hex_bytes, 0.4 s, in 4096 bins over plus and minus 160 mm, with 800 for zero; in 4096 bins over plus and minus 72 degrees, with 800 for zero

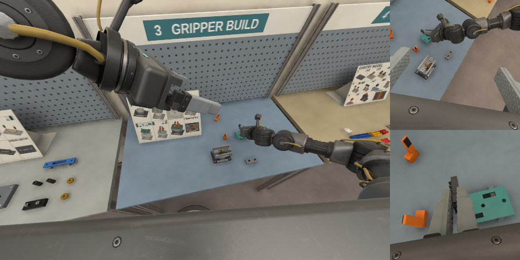R 294 637 488, -11 64 76, 99 -1 14, 7. L -1 162 212, 72 59 36, 52 -12 -85, 110. Base. Camera 1612, 0 80 59, 100 0 0

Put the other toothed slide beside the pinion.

7936887029708056D1FFA800800800800800800000800800800
